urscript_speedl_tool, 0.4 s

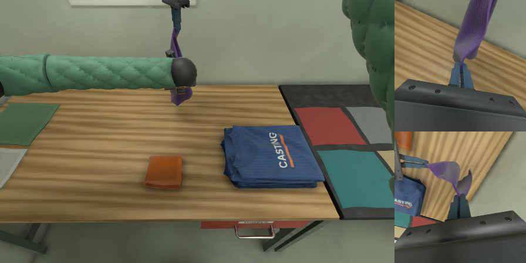R -77 293 799, 0 100 1, -62 0 78, 3. L -78 458 647, -17 69 70, 97 0 23, 4. Base. Head 0 48. Camera 1498, 0 75 66, 100 0 0

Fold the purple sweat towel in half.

speedl(in_tool([-0.058, -0.022, 0.033, 0.00, 0.00, -0.58]), a=5) # right
rq_move(255) # right
speedl(in_tool([-0.007, 0.052, -0.068, -0.09, -0.40, 0.09]), a=5) # left
rq_move(240) # left
set_base([0.000, 0.000, 0.000])
set_head([0.00, 0.00])
